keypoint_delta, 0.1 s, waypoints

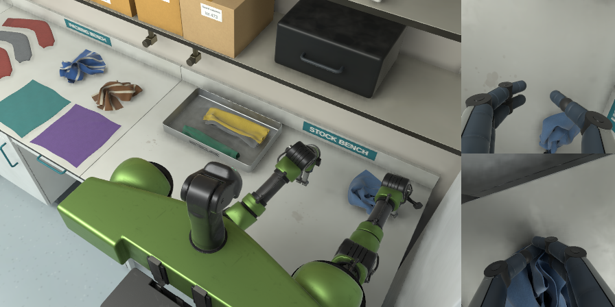R 576 1410 884, 6 100 -3, -69 2 -72, 0, tips 0 -4 145, 12 0 145, -12 4 147. L 262 1314 983, 8 99 12, 53 -14 84, 34, tips 0 26 145, 12 -25 147, -12 -25 147. Base. Camera 1437, -1 77 64, 100 1 0

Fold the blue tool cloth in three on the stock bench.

R495477495501500501501500501t500519488i500487493m500483491 L500500500497500496503500504t500500500i500500500m500500500 B500499500
